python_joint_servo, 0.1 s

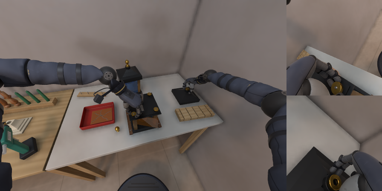R joints 86 43 -105 57 100 -36 -5, 716 -351 75, 1 -1 -100, 96 27 0, 47, tips 15 16 124, 24 77 126, 7 78 125, -10 40 66, -22 39 60. L joints 110 37 -115 110 131 -47 -55, 417 49 178, 0 1 -100, 29 96 1, 19, tips 16 -29 125, 24 -63 126, 6 -63 125, -10 -42 57, -22 -42 52. Torso joints 696. Base. Head 0 45. Camera 132 1 590, 71 0 -70, 0 -100 0
right.servo_j([1.507, 0.758, -1.838, 0.993, 1.739, -0.635, -0.082])
right.gripper.move(0.047)
right.move_thumb(0.015, 0.016, 0.124)
right.move_index(0.024, 0.077, 0.126)
right.move_middle(0.007, 0.078, 0.125)
right.move_ring(-0.010, 0.040, 0.066)
right.move_little(-0.022, 0.039, 0.060)
left.servo_j([1.916, 0.654, -2.008, 1.926, 2.293, -0.824, -0.955])
left.gripper.move(0.019)
left.move_thumb(0.016, -0.029, 0.125)
left.move_index(0.024, -0.063, 0.126)
left.move_middle(0.006, -0.063, 0.125)
left.move_ring(-0.010, -0.042, 0.057)
left.move_little(-0.022, -0.042, 0.052)
torso.move(0.696)
base.move(0.000, 0.000, 0.000)
head.move(0.001, 0.782)

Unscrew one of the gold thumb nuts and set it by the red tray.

right.servo_j([1.507, 0.759, -1.837, 0.992, 1.740, -0.635, -0.083])
left.servo_j([2.105, 0.647, -2.218, 2.079, 2.125, -0.514, -0.471])
left.gripper.move(0.003)
left.move_thumb(0.018, -0.040, 0.122)
left.move_index(0.023, -0.058, 0.124)
left.move_middle(0.006, -0.058, 0.123)
left.move_ring(-0.010, -0.043, 0.056)
left.move_little(-0.021, -0.041, 0.051)
head.move(0.002, 0.783)
